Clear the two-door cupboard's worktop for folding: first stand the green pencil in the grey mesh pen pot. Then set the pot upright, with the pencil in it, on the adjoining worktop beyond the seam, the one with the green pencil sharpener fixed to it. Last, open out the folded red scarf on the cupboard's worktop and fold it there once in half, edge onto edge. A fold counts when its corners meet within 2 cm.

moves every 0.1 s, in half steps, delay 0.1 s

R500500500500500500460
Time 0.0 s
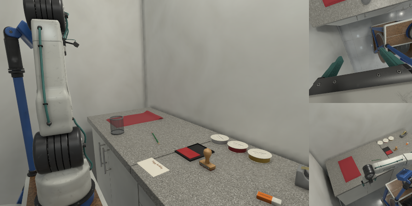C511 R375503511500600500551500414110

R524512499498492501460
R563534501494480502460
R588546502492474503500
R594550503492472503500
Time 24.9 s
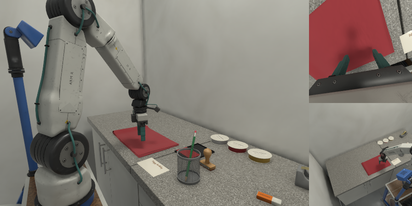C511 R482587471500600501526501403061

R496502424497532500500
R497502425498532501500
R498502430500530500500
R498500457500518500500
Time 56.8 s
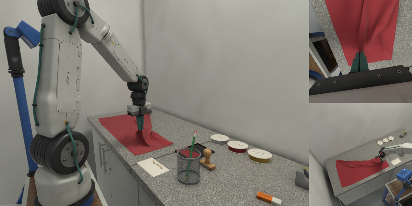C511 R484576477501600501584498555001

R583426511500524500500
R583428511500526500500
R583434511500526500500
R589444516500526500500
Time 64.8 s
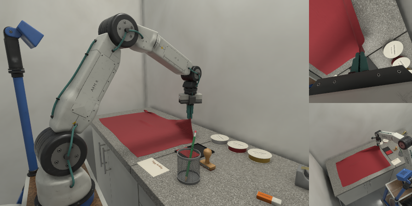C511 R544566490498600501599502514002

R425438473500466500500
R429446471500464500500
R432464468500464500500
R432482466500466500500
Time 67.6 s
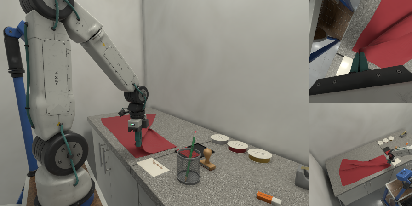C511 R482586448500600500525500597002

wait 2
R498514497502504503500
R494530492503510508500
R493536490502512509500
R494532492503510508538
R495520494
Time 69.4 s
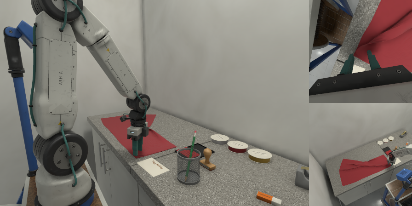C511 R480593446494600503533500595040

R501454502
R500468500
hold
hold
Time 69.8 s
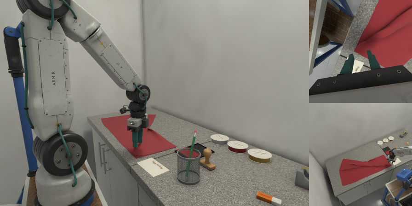C511 R480584447494600503532499595040

hold
R502472536501510502500
R500448574502522503540
R499458596502526503500
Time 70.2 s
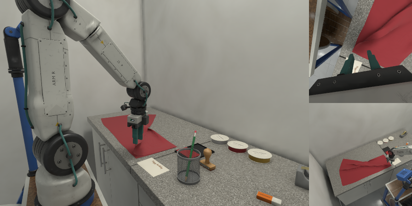C511 R481580452494600504538499593040

R499480603504526502500
R501494609504526502500
R501498609505526504500
R501502609505526504500
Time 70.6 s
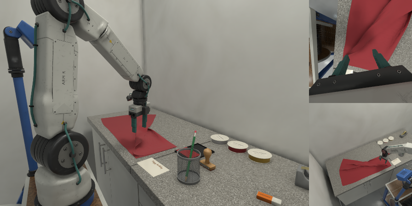C511 R480576475493600507555498583079

R500502607506528501500
R500504607506528501500
R501502609505526504500
R503502608505526504500
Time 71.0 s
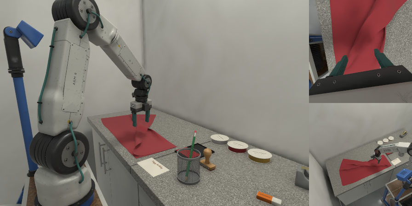C511 R481576499493599511572497570080

R501502606506526501500
R500504607506526501500
R501502609505528504500
R503502608505528504500
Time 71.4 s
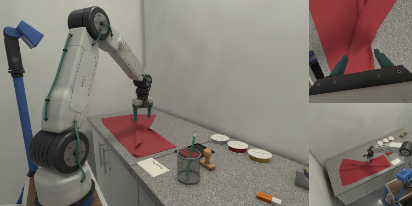C511 R481577523495599516584496554080

R501502606506526501500
R500502607506526501500
R503502608505526504500
R503502608505526504500
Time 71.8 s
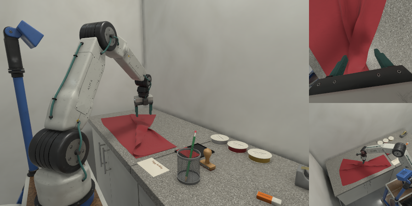C511 R481577546496598520594496535080

R501502606506528501500
R500502607506528501500
R501502609504526502500
R503504608504526502500
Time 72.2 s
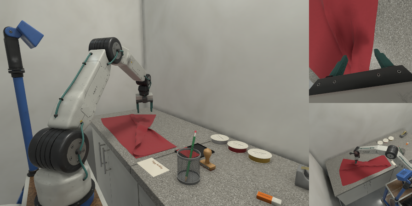C511 R481578570499597523599497515080

R501506606507526502500
R502514603506524501500
R502524600504524502500
R501534592504520502500
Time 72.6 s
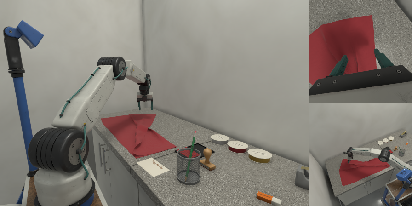C511 R482579591502597525600498498080

R502538580506516501500
R502530556504512499500
R501514524
hold
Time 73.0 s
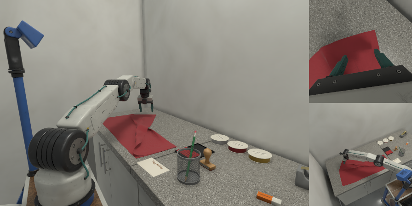C511 R482587608505596527599500484080

hold
R500504500
R500526500
R500548500
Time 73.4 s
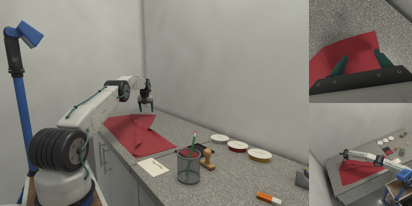C511 R482588608505596527599499484080

R500546500
R500530500500502500500
R495514494500508500500
R489504486500514500500
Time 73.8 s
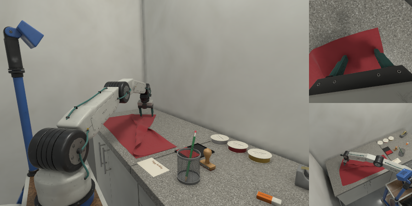C511 R482596608505596527598500483080

R482502476500522500500
R477502469500530500500
R471502467500534500500
R468502467500534500500
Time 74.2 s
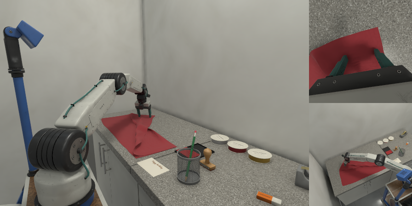C511 R478596603510596526593500465080

R466502471500534500500
R467502475498532501500
R471502481498528501500
R479502485500520500500
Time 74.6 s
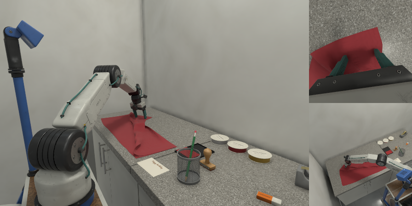C511 R470596597516596523582500443080

R488502491500512500500
hold
hold
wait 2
R509480508498494501490
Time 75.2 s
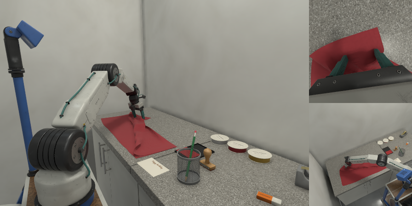C511 R468596595518596522577500436080

R516462515498488501490
R522466513498478501462
R522486506496470501500
R525496504494468502500
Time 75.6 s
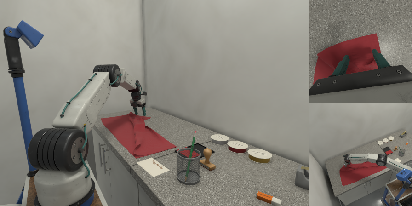C511 R472591598515596522584499446070

R524500505494466502500
R522500503496466501500
R524498502496468501500
R524498502494468502500
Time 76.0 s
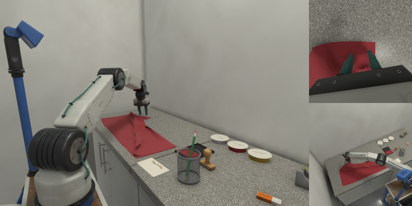C511 R477591598508597521595498470042

R522500503494468502500
R522500503496468501500
R522498503497468502500
R524500502496468501500
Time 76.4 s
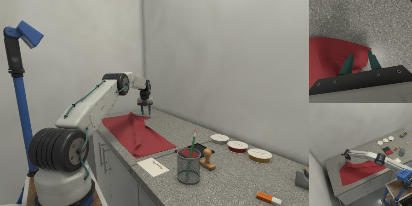C511 R482590599502598518600499494042

R522500503496470501500
R514500502497480502500
hold
R500498500500500500500
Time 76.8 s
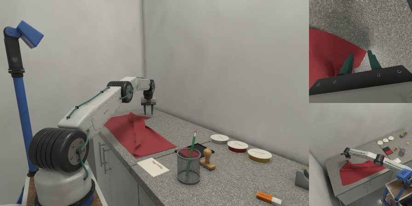C511 R486591599498599515599500512042

hold
hold
hold
R499520506502498503503
R501538512508496507500
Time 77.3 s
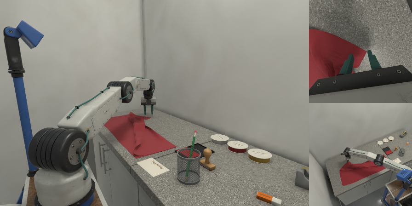C511 R486591600498599516599500512042

R503536508
R501516502
R500508500
hold
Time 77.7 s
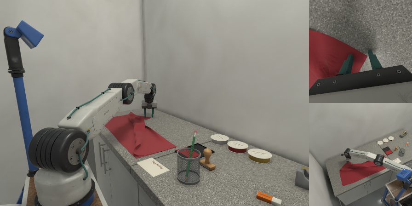C511 R486597601495598519599503514045

R500502500500500500460
R500502500500500500460
R500500500500500500460
hold
R502502499500500500490
R502502499500500500495
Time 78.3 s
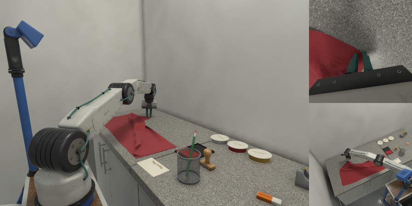C511 R486597601494598519599503514002

hold
R500502500
hold
hold
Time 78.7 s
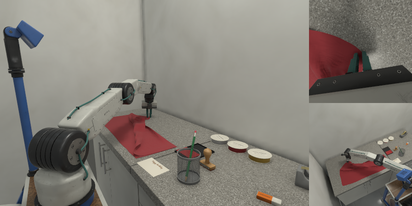C511 R486597601494598519599503514002

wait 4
R493480500
R486458498
R483446497
R486452498
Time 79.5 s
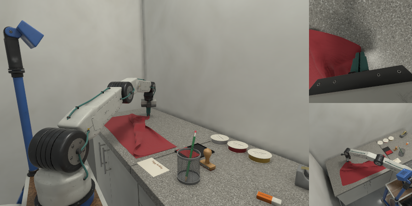C511 R485592601494598519599503514002

R492470499
hold
hold
hold
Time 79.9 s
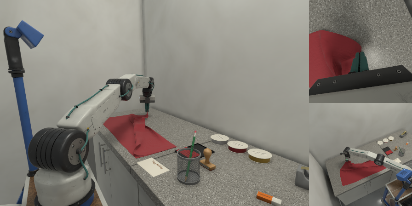C511 R483586601494598519599503514002

hold
R469468508502504499500
R440434517503510498500
R428420521506512498500
R433428520507512500500
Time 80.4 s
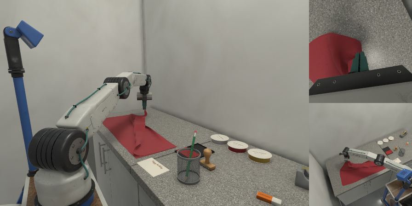C511 R476578603496598520599502510002

R431422521512512499500
R428426521512512499500
R426428518511514502500
R421438514510514503500
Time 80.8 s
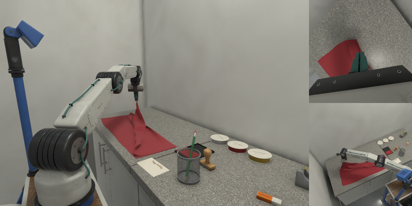C511 R461562607499596528600501501002

R410454507505514504500
R403478500498516504500
R401500491492518506500
R401520484488516507500
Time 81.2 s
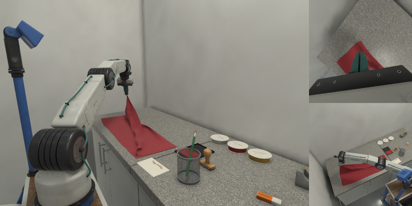C511 R442552609500595531599503490002

R404534481486514505500
R407546479485514504500
R417556482485514504500
R426566485485512504500
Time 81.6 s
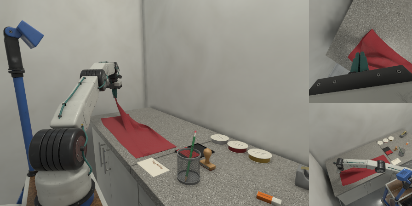C511 R420559605500598521597505478002

R438574486487508502500
R445574486488506501500
R450578490488506501500
R454574492491506502500
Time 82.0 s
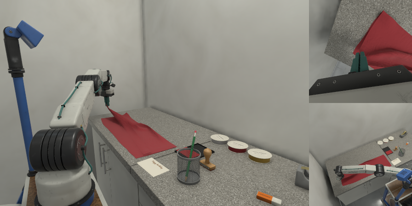C511 R406575602500599511595504470002

R474546495496504501500
R490512497
hold
hold
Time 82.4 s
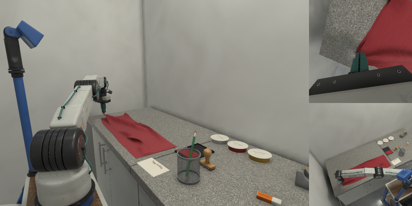C511 R400585601499600507595503468002

hold
hold
hold
hold
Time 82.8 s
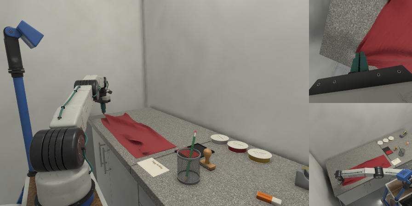C511 R400585601499600507595503468002

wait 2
R498516497499502498500
R496534495498502497500
R495542494498500497500
R498538494498500497538
R499522496
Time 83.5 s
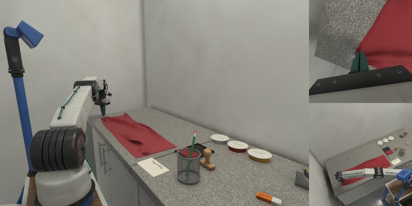C511 R399591600501600506594501467002

hold
R500500500
hold
R500500500
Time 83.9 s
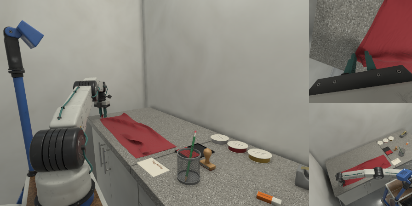C511 R399594599502600505594500467039

hold
hold
hold
hold
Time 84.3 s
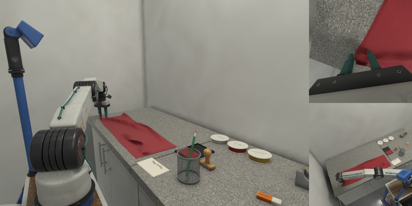C511 R399594599502600505594500467040

R500484500
R503468500
R503456500
R501452502503500500500
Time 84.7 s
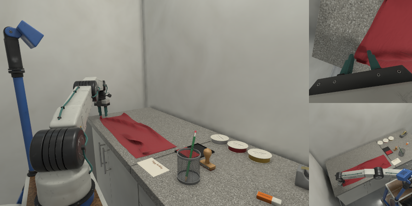C511 R399591599502600505594500467040

R500468500
hold
hold
hold
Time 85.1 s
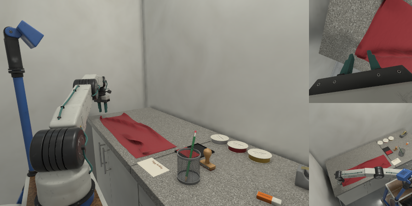C511 R399584600502600506594501467040

R517480473
R537462443500498500500
R550464423500498500500
R553492416497498500500
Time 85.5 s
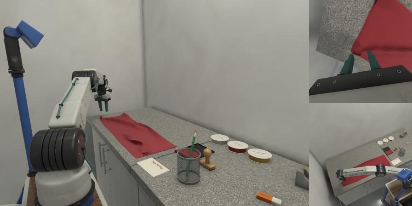C511 R402581596502600506594500467040

R556496411497498500500
R558500410497498500500
R558500410497496500500
R558500410
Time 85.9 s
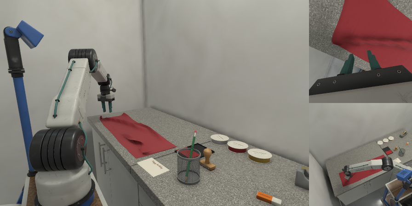C511 R413579577502600506595500469040

R558500410498498501500
R559500412498498501500
R558500410497498500500
R556500411497498500500
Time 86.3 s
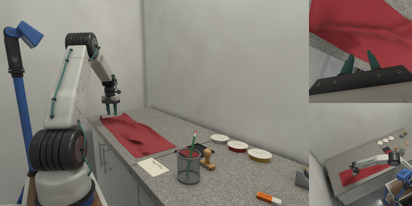C511 R426579558501600505596501471040

R557498413497498500500
R557498413497496500500
R556500411
R558500410
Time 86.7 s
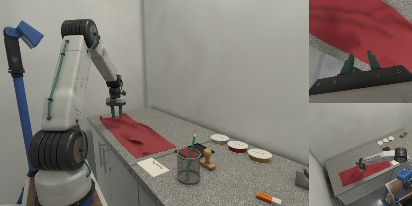C511 R441579536501600504596500473040

R557500413497498500500
R559498412497496500500
R557500413
R556500411499498498500
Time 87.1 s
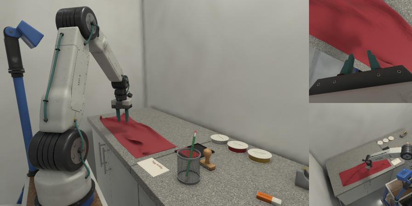C511 R453579516501600503597500475040

R556500411497498500500
R557498413497498500500
R559500412497498500500
R558500410497496500500
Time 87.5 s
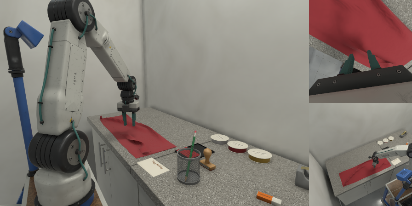C511 R466579496500600502597500477040

R557500413
R557500413
R557504413499498498500
R557512416497496500500
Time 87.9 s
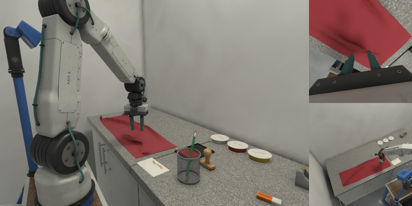C511 R479579477500600501598500478040

R555528420
R551542425497498500500
R533532451
R511512482
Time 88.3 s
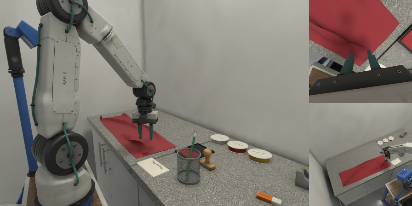C511 R490585459500600501598500480040

R502502499
R501500502
hold
hold
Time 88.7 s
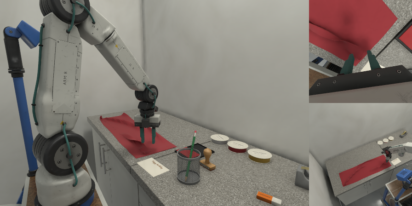C511 R492586456500600500598500481040

R500510500501514502500
R500522500502528503500
R502538499501524502500
R502546499501514502500
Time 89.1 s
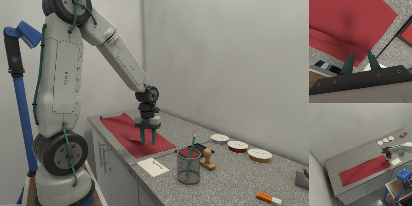C511 R492589456499600501596501470040

R500536500501508502500
R500520500
R500508500
hold
